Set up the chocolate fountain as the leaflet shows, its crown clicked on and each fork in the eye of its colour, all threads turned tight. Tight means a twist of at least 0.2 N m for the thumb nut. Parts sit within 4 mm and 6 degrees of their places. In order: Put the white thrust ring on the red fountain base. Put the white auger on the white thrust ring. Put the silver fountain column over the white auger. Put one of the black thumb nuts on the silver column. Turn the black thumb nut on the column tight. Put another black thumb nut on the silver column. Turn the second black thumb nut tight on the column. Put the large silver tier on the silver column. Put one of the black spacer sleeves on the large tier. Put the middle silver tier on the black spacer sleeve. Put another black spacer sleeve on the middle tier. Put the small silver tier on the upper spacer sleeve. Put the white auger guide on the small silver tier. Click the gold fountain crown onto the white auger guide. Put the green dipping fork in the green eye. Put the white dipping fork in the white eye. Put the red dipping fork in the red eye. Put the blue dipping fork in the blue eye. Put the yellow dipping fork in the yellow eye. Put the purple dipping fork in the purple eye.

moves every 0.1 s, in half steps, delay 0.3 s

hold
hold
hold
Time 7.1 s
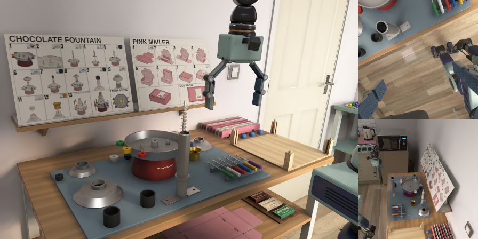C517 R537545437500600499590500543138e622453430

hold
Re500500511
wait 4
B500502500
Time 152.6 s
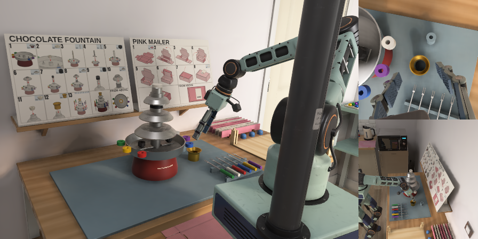C517 R525596525464592515542501591079e613499462

R497504501
hold
hold
hold
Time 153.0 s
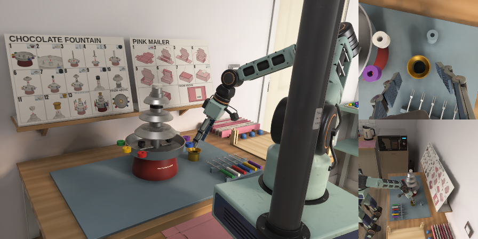C517 R524602526464592516541501591079e611501465

R497512503
R492526505
R487536506
R483538504
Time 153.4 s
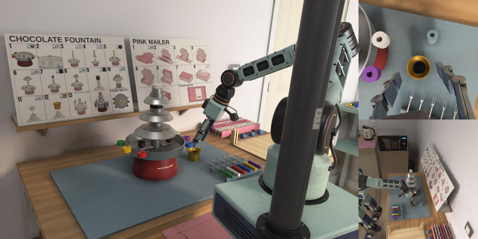C517 R523603526464592516541500591079e611502465

R485540505
R485536507
R489528507
R492520503e494516511
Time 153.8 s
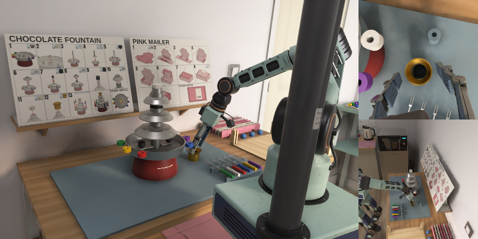C517 R520611527464592516541501591079e608505468

R495512502
R497506501
hold
R500502500
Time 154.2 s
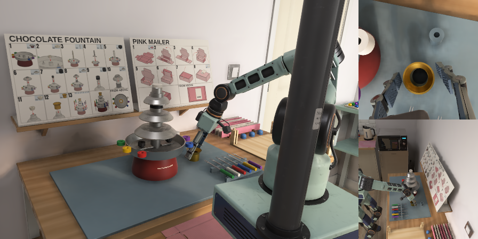C517 R518616528464592516541501591079e605508472

R500502500500500500460
R500500500500500500460
R500500500500500500460
R500500500500500500460
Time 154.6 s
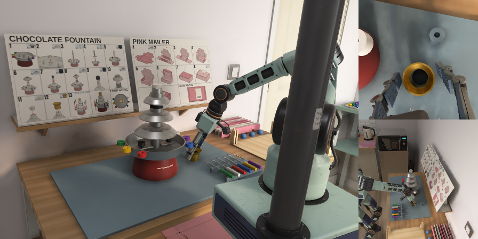C517 R518617529464592516541501591079e605509472

R500500500500500500460
R500500500500500500490
R500500500500500500490
R500500500500500500490
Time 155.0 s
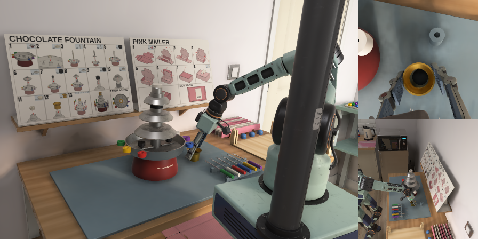C517 R518617529464592516541500591058e605509472

hold
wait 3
R500484500
R499462502
R503436510500506500500
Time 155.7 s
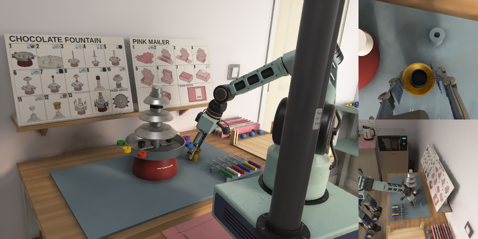C517 R518617529464592516541500591057e605509472

R504418519500514500500e500458477
R503398525500524500500e491446473
R498388527500532500500e480436469
R484380513500530500500e472430466
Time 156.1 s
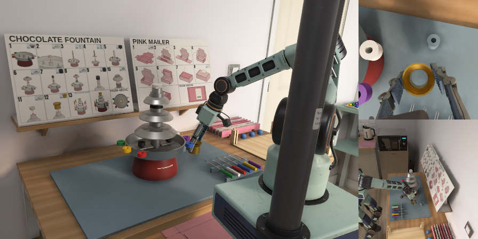C517 R519604531465592518546500589057e605502469

R472382496500522500500
R465384480500516500500
R459386472498514499500
R456390464498510499500e467450462
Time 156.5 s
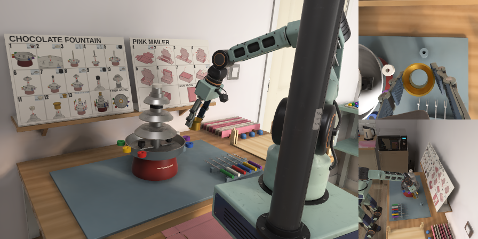C517 R517583534469592524562500579057e602492463

R451392460500508500500e469456463
R449396455500510500500e465456461
R444400449500510500500e459456461
R440408443500512500500e455458460
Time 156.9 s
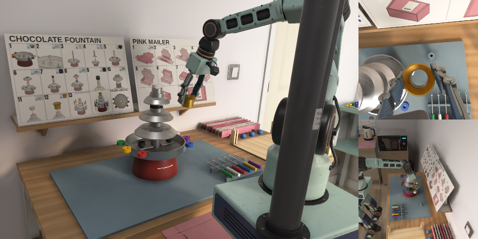C517 R507555526472592527569500572057e593476452

R437416435500512500500
R434428430500512500500
R433442428499512502500
R445474441499512502500
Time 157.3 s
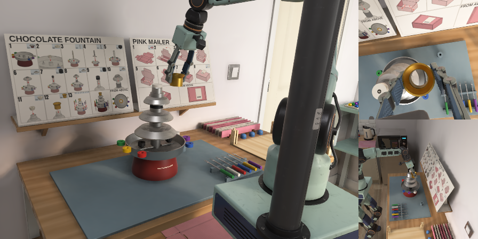C517 R496537516474592529575500566057e586468446

R462506458500508500500
R479524477500504500500e487498499
R492526493
R498520499
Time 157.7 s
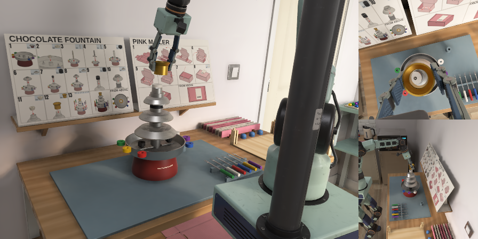C517 R483528502477592531580500559057e576461436

R500512500
hold
hold
R500500500
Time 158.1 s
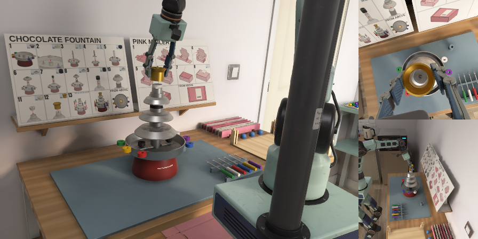C517 R481533500477592531581500559057e574461436

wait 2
R502506501501500498500
R501514503501500496500
R499516502503500497500
R500512500503500497500
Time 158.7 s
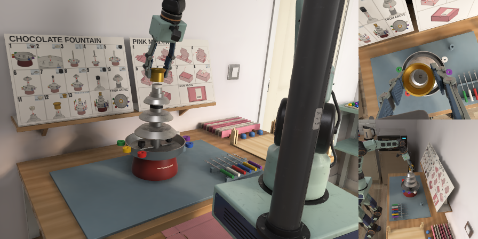C517 R481533500478592531581500559057e574461436

R500510500
R500510500
R500514500
R501516498
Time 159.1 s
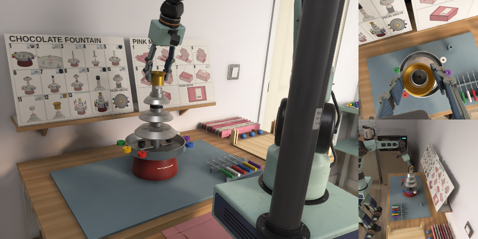C517 R481536500480592533581497559057e573461436

R500520500
R500522500
R500522500
R499522502
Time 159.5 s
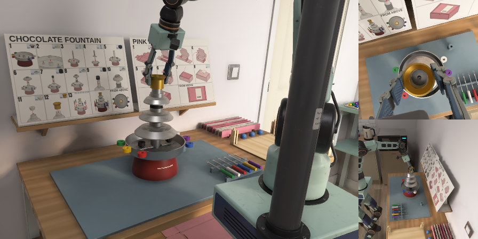C517 R481540500480592533581497559057e572461437

R497522503
R499530504
R498538506
R500536506
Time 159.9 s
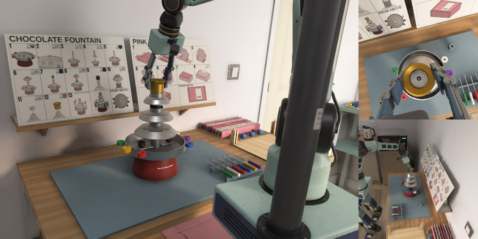C517 R481543500479592534581497559057e572462438

R500534506500500496490
R500536506500500496490
R500538506500500496490
hold
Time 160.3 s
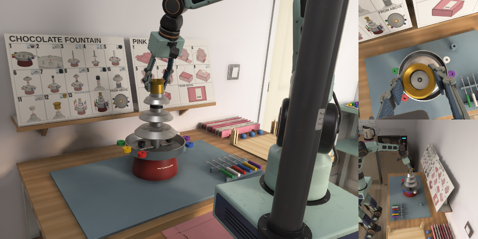C517 R481545501478592533581498559054e572462439

hold
R502528505
R504518501498500495500e500504506
R504510501498500493500e497504507
R504504500
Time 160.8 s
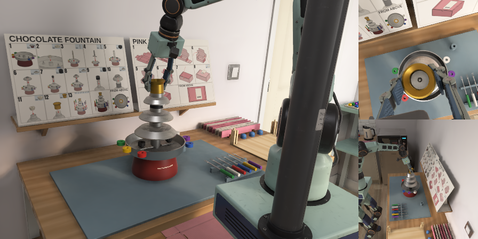C517 R481545501478592533581498559054e571462439

R504500500
R504498500500500494500
hold
R504496500
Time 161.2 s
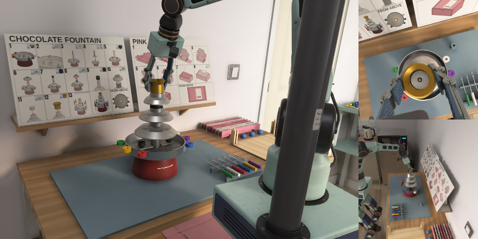C517 R481545501479592532581498559054e572463439

hold
hold
R504496500502500494517
hold
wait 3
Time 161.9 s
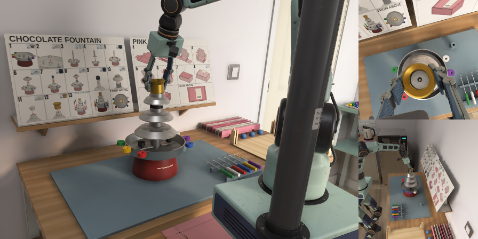C517 R481545501480593532581498559054e572463439

hold
hold
R500500500
hold
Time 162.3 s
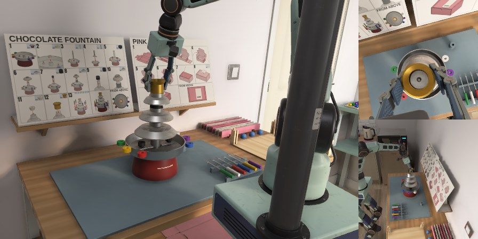C517 R481545501481593532581496559068e572462439

hold
hold
R504486495
R506470489
R509454482
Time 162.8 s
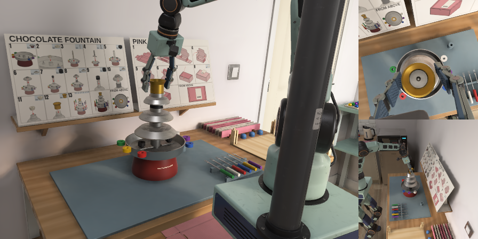C517 R481544500482593532581495559074e571462439

R513448482499500502460e515488471
R525450486498500499460e520492475
R539458493494502498460
R567480510489502494460
